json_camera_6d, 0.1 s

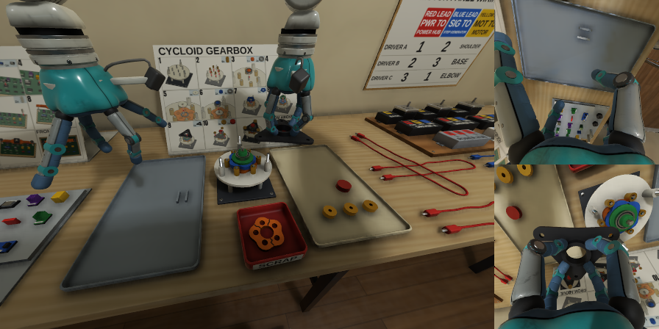R 78 -82 353, 0 78 62, -63 -49 61, 38, tips 0 -27 123, 26 0 123, 0 25 122, -25 0 123. L -215 -22 279, -1 79 62, 91 26 -33, 62, tips 0 37 123, 96 0 108, 0 -38 123, -95 0 110. Base. Head -10 38. Camera 286, 0 -79 -62
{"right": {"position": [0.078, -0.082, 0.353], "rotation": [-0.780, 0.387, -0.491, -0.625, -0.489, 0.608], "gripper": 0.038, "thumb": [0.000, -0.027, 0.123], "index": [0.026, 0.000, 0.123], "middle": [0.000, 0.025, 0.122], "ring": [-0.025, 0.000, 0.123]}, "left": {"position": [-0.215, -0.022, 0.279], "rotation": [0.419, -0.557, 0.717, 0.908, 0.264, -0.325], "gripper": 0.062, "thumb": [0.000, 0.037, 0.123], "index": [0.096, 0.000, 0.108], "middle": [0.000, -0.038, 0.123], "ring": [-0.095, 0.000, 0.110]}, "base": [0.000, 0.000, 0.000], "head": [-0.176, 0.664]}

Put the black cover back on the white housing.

{"right": {"position": [0.034, -0.075, 0.340], "rotation": [-0.686, 0.450, -0.572, -0.728, -0.430, 0.534], "gripper": 0.023, "thumb": [0.000, -0.008, 0.114], "index": [-0.001, -0.002, 0.109], "middle": [0.000, 0.001, 0.111], "ring": [0.001, -0.002, 0.110]}, "left": {"position": [-0.215, -0.022, 0.279], "rotation": [0.419, -0.557, 0.717, 0.908, 0.264, -0.326], "gripper": 0.062, "thumb": [0.000, 0.037, 0.123], "index": [0.096, 0.000, 0.108], "middle": [0.000, -0.038, 0.123], "ring": [-0.097, 0.000, 0.108]}, "base": [0.000, 0.000, 0.000], "head": [-0.176, 0.664]}
